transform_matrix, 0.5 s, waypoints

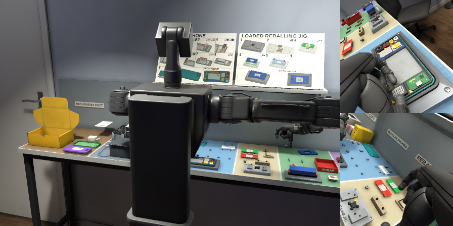R 384 -421 171, 14 30 -94, 81 51 29, 39, tips 13 4 96, 13 75 97, 5 37 62, -8 34 56, -18 33 50. L 440 26 22, -22 0 -98, 0 100 0, 11, tips 15 -23 91, 15 -56 92, 5 -36 62, -8 -34 54, -18 -33 49. Base. Camera -1007 -287 667, 93 26 -26, 27 -96 0
right matrix: -0.567 0.811 0.144 0.384 0.805 0.509 0.305 -0.421 0.174 0.289 -0.941 0.171; gripper: 0.039; thumb: 0.013 0.004 0.096; index: 0.013 0.075 0.097; middle: 0.005 0.037 0.062; ring: -0.008 0.034 0.056; little: -0.018 0.033 0.050
left matrix: -0.975 -0.005 -0.221 0.440 -0.005 1.000 0.001 0.026 0.221 0.002 -0.975 0.022; gripper: 0.011; thumb: 0.015 -0.023 0.091; index: 0.015 -0.056 0.092; middle: 0.005 -0.036 0.062; ring: -0.008 -0.034 0.054; little: -0.018 -0.033 0.049
base: 0.000 0.000 0.000

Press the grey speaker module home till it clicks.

right matrix: -0.567 0.811 0.144 0.383 0.805 0.508 0.305 -0.421 0.174 0.289 -0.941 0.171; gripper: 0.040; index: 0.013 0.076 0.097; ring: -0.008 0.034 0.055
left matrix: -0.976 0.006 -0.219 0.440 0.006 1.000 0.002 0.026 0.219 0.001 -0.976 0.034; gripper: 0.038; thumb: 0.013 -0.004 0.096; index: 0.013 -0.075 0.097; ring: -0.008 -0.034 0.055
